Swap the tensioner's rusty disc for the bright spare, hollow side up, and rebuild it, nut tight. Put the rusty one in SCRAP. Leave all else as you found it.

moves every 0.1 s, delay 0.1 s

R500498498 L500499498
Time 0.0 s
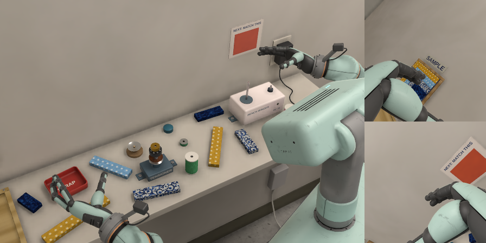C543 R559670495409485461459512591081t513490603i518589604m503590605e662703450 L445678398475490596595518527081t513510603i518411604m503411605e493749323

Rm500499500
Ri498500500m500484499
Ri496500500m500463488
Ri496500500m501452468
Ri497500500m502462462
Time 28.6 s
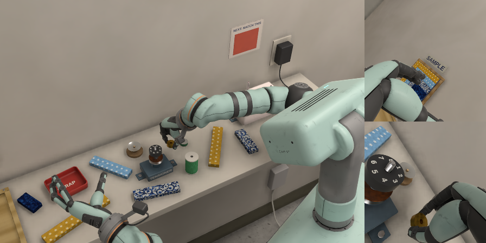C543 R490737477500600499430500572011t514522605i513553606m506537552e579697481 L445678398474490596595518527081t513510603i518411604m503411605e493749323

R502515500501502500500
R501508499
hold
hold
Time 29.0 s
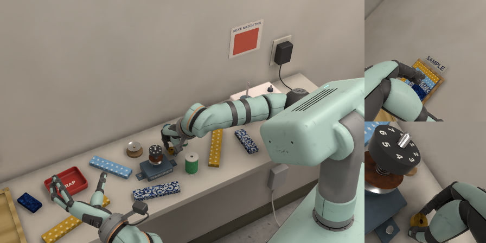C543 R490740477500600500431500572011t514522605i513553606m506537552e579699480 L445678398475490596595518527081t513510603i518411604m503411605e493749323

hold
Rt500506499i500494499
Rt499500500i500499500
Rt500499500i500501500
Rt500498500i500501500
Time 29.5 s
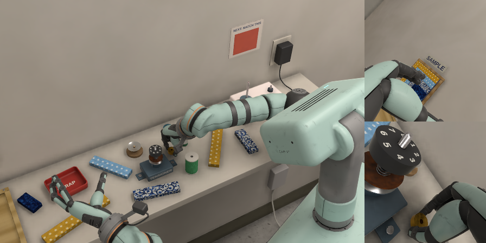C543 R490740477500600500431500572013t513521605i513554606m506537552e579699480 L445678398474490596595518527081t513510603i518411604m503411605e493749323

Rt500498500i500502500
Rt500497500i500503500
Rt500493500i500510500m500499504
Rm500499506
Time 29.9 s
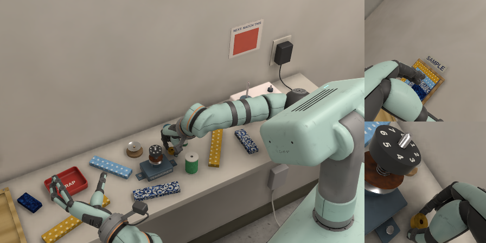C543 R490740477500600500431500572018t513517605i513558606m506537553e579699480 L445678398474490596595518527081t513510603i518411604m503411605e493749323

Rt500496500m500498506
Rm500500505
Rm500500504
hold
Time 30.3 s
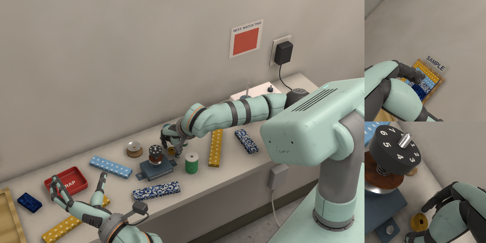C543 R490740477500600500431500572025t513513605i513565606m506536560e579699480 L445678398474490596595518527081t513510603i518411604m503411605e493749323

Rm499501502
hold
hold
Rm500500501
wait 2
R501490499
R500482498499501501500
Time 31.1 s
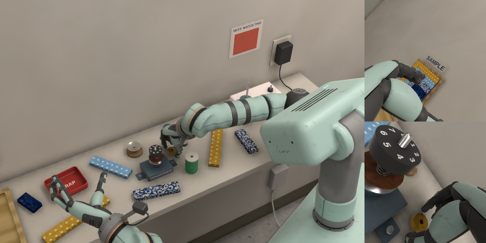C543 R490740477500600500431500572025t513513605i513565606m505537563e579698481 L445678398474490596595518527081t513510603i518411604m503411605e493749323

R500478495496503505500
R500476491493505510500
R500475489491506512500
R499475488490506513500
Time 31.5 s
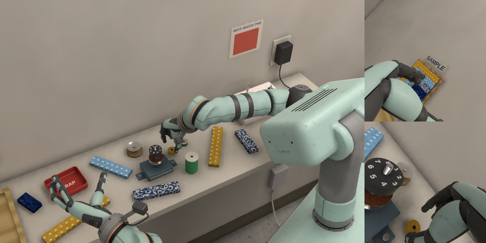C543 R490730474490599493435498576025t513513605i513565606m505537563e581696482 L445678397475490596595518527081t513510603i518411604m503411605e493749323

R499475487490506513500
R499475488491506513500
R498476488491507513500
R498477487491507513500
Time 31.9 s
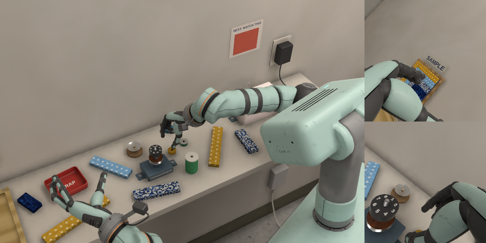C543 R488720469469593481443498582025t513513605i513565606m505537563e584696483 L445678398475490596595518527081t513510603i518411604m503411605e493749323

R497481486491506512500
R495487487492505511500
R493498490495503507500
R493507492498501503500
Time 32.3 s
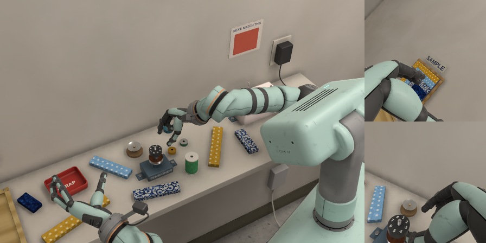C543 R486713463452584473450500587025t513513605i513565606m505537563e584699482 L445678397475490596595518527081t513510603i518411604m503411605e493749323

R495506495
hold
hold
hold
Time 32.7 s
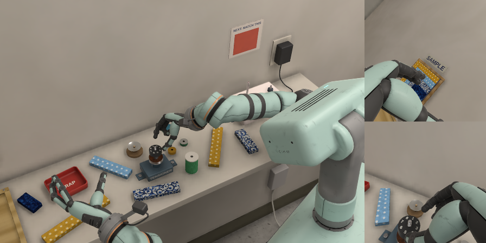C543 R484715462451583472451500587025t513513605i513565606m505537563e583700481 L445678398474490596595518527081t513510603i518411604m503411605e493749323

R497504497t500496500i500504500
R492510495i500505500
R492513495
R495512495
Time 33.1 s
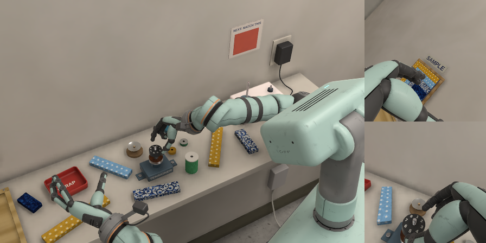C543 R481719460451583472450500587031t513510605i513569606m505537563e581703480 L445678398474490596595518527081t513510603i518411604m503411605e493749323

R498507497
hold
hold
hold
R502498499t500506500i500498500
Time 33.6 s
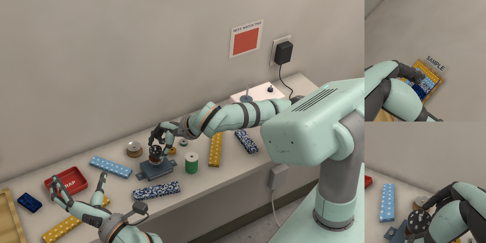C543 R481721460451583472451500587031t513509605i513570606m505537563e581704479 L445678397475490596595518527081t513510603i518411604m503411605e493749323

hold
R502498500
Rt500505500i500497500
Rt500504500
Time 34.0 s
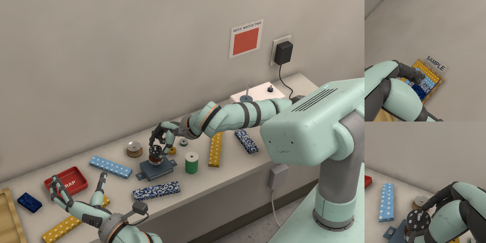C543 R481721460451583472451500587025t513515605i513568606m505537563e581704479 L445678397475490596595518527081t513510603i518411604m503411605e493749323

Rt500504500i500496500
Rt500504500i500494500
Rt500504499i500493499
Rt500499499i500495499
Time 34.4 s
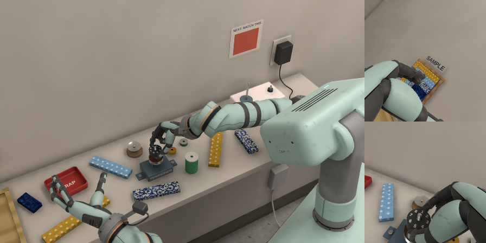C543 R481721460451583472451500587020t513518605i513564606m505537563e581704479 L445678397474490596595518527081t513510603i518411604m503411605e493749323

Rt499504499i500494499m500500499
Rt500510498i501492498m500500498
Rt501514498i501489498m500500497
R501494499
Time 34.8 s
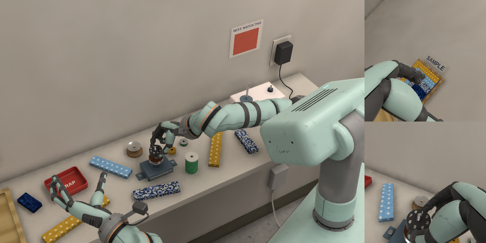C543 R481721460451583472451500587019t513518604i513562605m505537561e581704479 L445678398475490596595518527081t513510603i518411604m503411605e493749323

R501489499m500500497
R500485499t501508499i501492499
R500484499t500504499i500495499m500500497
R501485499
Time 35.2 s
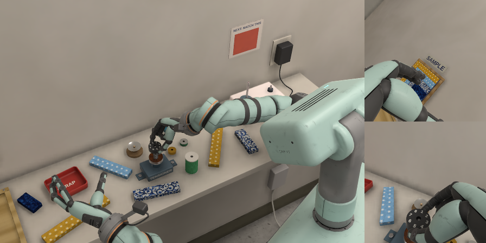C543 R481716460451583472451500587018t513519605i513562605m505537558e580701480 L445678398474490596595518527081t513510603i518411604m503411605e493749323

R501488499m500500498
R501492500
hold
hold
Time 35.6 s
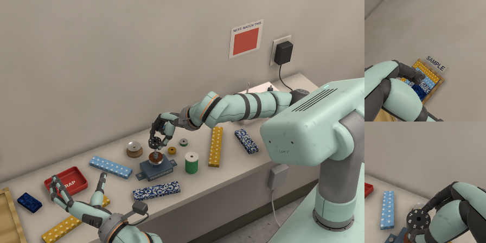C543 R481713460451583472451500587019t513518604i512562605m505537556e580700480 L445678397475490596595518527081t513510603i518411604m503411605e493749323

hold
R505501504500502500500
R510505510500503500500
R518509518500505500500
R525512525500507500500
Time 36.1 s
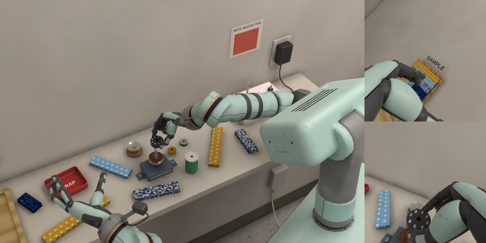C543 R485716465450583474455500589019t513518604i512562605m505537556e585701481 L445679397475490596595518527081t513510603i518411604m503411605e493749323

R528514530500509501500
R530516532500510500500
R530517532500510500500
R530517532500510500500
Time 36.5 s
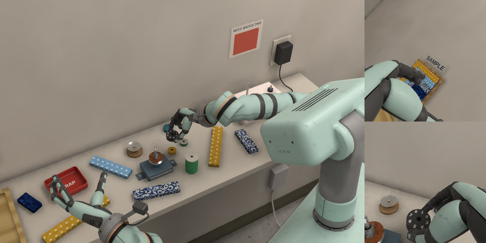C543 R496722477447583481466500594019t513518604i512562605m505537556e600702482 L445678398475490596595518527081t513510603i518411604m503411605e493749323

R530518532500510500500
R528519530501509499500
R521522523501507499500
R513525513500504500500
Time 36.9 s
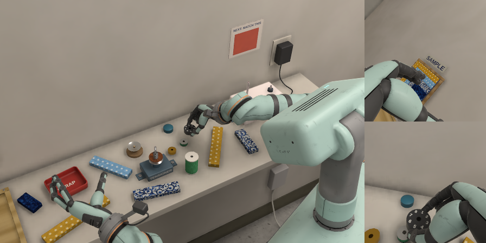C543 R508731492445583488479500598019t513518604i512562605m505537556e612704481 L445678398475490596595518527081t513510603i518411604m503411605e493749323

R506521505e505507496
R502514501
R500506499
R500501498
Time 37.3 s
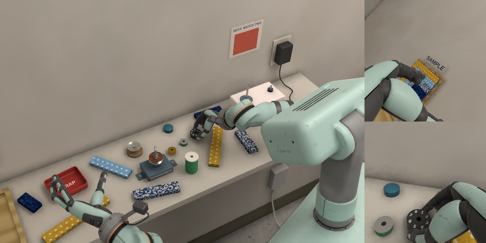C543 R510740494445583489481501598019t513518604i512562605m505537556e613706479 L445678398475490596595518527081t513510603i518411604m503411605e493749323

hold
hold
Rt500504499i501496500
Rt500501500i500499500
Rt500499500i500501500
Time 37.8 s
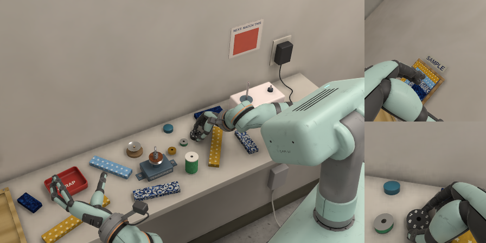C543 R510740494445583489481500598019t513518604i512563605m505537556e613706479 L445678398475490596595518527081t513510603i518411604m503411605e493749323

R500497499i500501500
Rt500498500i500502500
Rt500497500i500502500
Rt500493500i500505500m500500501
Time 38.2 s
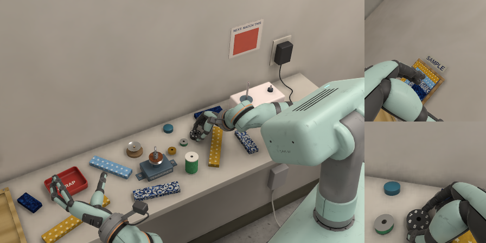C543 R510740494445583489481500598022t513516604i512564605m505537556e613706479 L445678398475490596595518527081t513510603i518411604m503411605e493749323

Rt500493500i500505500m500500503
Rm500500505
Rt500497500m500500505
hold
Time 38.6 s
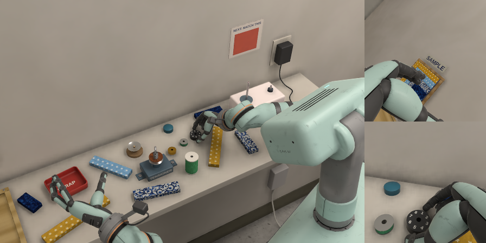C543 R510740494445583489481500598031t513510605i512569605m505536559e613706479 L445678398475490596595518527081t513510603i518411604m503411605e493749323

Ri501501500m500500502
hold
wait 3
R500491498
R497483495501499500500
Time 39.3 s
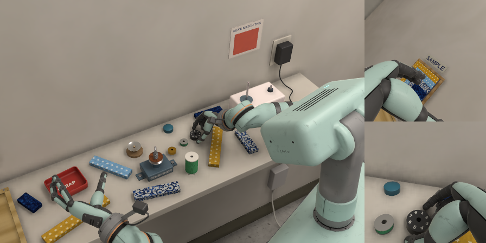C543 R510739494445582489481500598032t513509605i513570605m505536562e613706480 L445678398475490596595518527081t513510603i518411604m503411605e493749323

R489477484501496500500
R480474473500492500500
R475474467500489500500
R473473464500488500500
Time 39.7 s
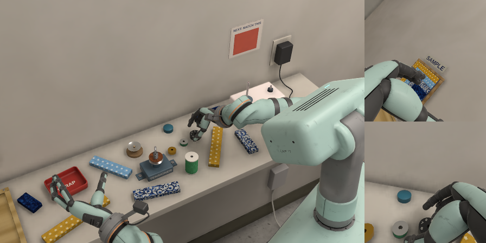C543 R504730486446583485473500596032t513509605i513570605m505536562e606704481 L445678398474490596595518527081t513510603i518411604m503411605e493749323

R472472463500488500500
R472473463500489500500e466491503
R473479465499490500500
R474486469499491500500
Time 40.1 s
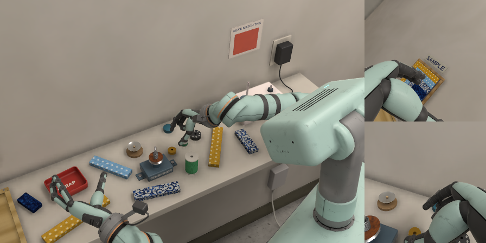C543 R492719470449583476457500590032t513509605i513570605m505536562e591701482 L445678398474490596595518527081t513510603i518411604m503411605e494749323

R480497479500494500500
R488505488500497501500
R495505495
hold
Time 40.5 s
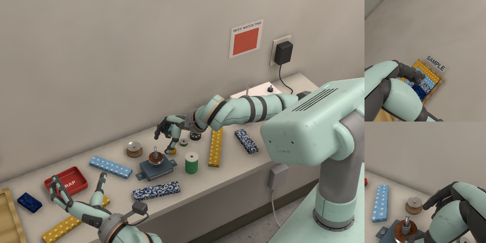C543 R484719462451583472450500587032t513509605i513570605m505536562e584703480 L445679397474490596595518527081t513510603i518411604m503411605e494749323

hold
hold
R496504497t500503500i500497500
R492510495t500508500i500492500
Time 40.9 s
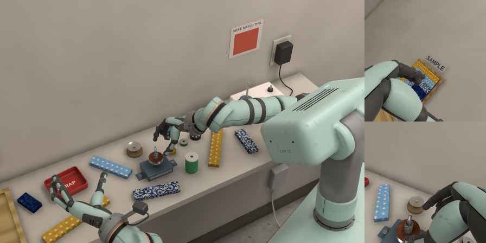C543 R484720462451583472450500587032t513509605i513570605m505536562e584703480 L445678397474490596595518527081t513510603i518411604m503411605e494749323

R493513495t500502500i500498500
R496513496t500506500i500495500m500500499
R498507497t500502500i500497500m500500501
Rt500504500i500495500
